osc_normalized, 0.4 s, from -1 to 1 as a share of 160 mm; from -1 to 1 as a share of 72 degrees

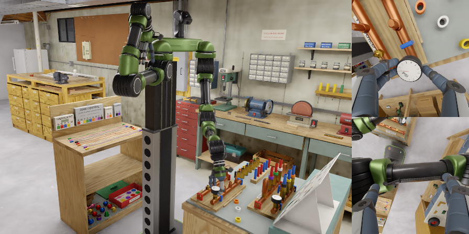R 144 -381 1643, 0 1 -100, 39 -92 0, 126, tips 0 -75 146, 12 74 147, -12 74 147. L 479 -198 980, -15 9 -99, 85 -49 -17, 48, tips 0 33 145, 12 -31 146, -12 -32 146. Base. Camera 1121 -1327 1733, -61 74 -27, 76 64 3

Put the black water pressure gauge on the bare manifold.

[0.000, 0.000, 0.000, 0.000, 0.000, 0.000, -1.00, 0.000, 0.000, 0.000, 0.000, 0.000, 0.000, 0.000, 0.000, 0.000, -0.003, 0.010, -0.001, 0.005, 0.002, 0.675, 0.13, 0.000, 0.011, 0.000, 0.000, -0.018, 0.000, 0.000, -0.014, 0.001, 0.000, 0.000, 0.000]
